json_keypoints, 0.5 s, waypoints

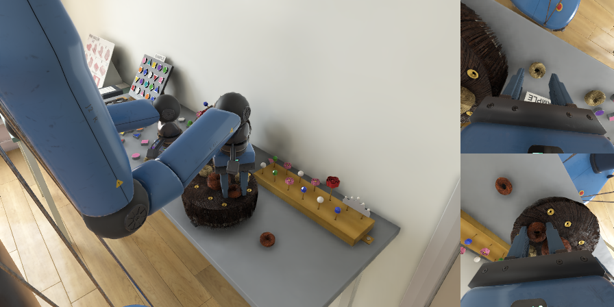R 426 -97 110, 0 0 -100, -89 45 0, 36. L 369 120 51, 0 0 -100, -32 95 0, 51. Camera 59 -595 620, 49 68 -54, 80 -59 -2
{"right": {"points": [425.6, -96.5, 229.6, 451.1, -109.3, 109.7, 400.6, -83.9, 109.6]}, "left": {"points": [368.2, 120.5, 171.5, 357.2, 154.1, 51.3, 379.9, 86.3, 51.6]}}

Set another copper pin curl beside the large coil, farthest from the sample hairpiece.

{"right": {"points": [426.1, -96.6, 223.8, 449.4, -108.0, 103.9, 403.4, -85.1, 103.8]}, "left": {"points": [368.0, 120.2, 163.5, 357.0, 153.9, 43.4, 379.8, 86.1, 43.6]}}
